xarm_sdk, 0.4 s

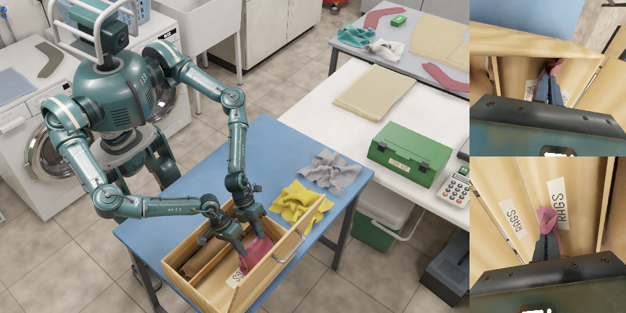R 657 -62 894, 56 7 -82, -83 3 -56, 3. L 657 31 891, 56 -8 -83, 83 0 56, 4. Base. Camera 1142 -591 2084, -48 51 -72, 75 66 -4
right.set_servo_cartesian([657.4, -61.7, 893.7, -145.6, 4.5, -89.0])
right.set_gripper_position(25)
left.set_servo_cartesian([657.0, 30.9, 891.5, 146.0, 3.8, 87.1])
left.set_gripper_position(30)
base.move(0.0, 0.0, 0.0)

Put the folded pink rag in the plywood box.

right.set_servo_cartesian([650.2, -61.3, 885.9, -147.4, 4.4, -89.2])
right.set_gripper_position(6)
left.set_servo_cartesian([650.0, 30.5, 883.2, 147.8, 4.0, 87.3])
left.set_gripper_position(41)
base.move(0.0, -0.1, 0.0)
